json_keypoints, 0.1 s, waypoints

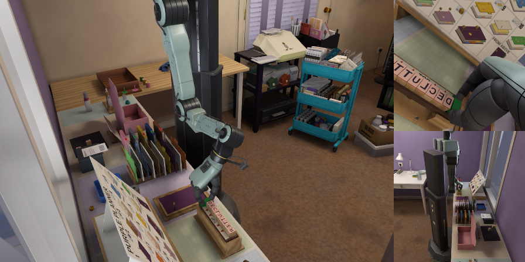R 436 288 97, -8 1 -100, 77 -64 -6, 8, tips 20 36 148, 21 74 150, 8 54 75, -14 52 67. Base. Camera 1170 617 888, -77 -37 -52, -42 91 -4
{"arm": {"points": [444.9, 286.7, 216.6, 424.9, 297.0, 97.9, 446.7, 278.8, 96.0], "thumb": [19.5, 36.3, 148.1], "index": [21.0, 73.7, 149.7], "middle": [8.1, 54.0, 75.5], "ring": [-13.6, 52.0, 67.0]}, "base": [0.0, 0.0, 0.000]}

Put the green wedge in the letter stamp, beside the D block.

{"arm": {"points": [438.4, 292.7, 213.1, 427.3, 295.1, 93.2, 442.6, 282.3, 93.2], "thumb": [21.2, 51.8, 143.5], "index": [23.9, 59.5, 145.0], "middle": [8.1, 54.0, 75.4], "ring": [-13.6, 52.0, 66.9]}}
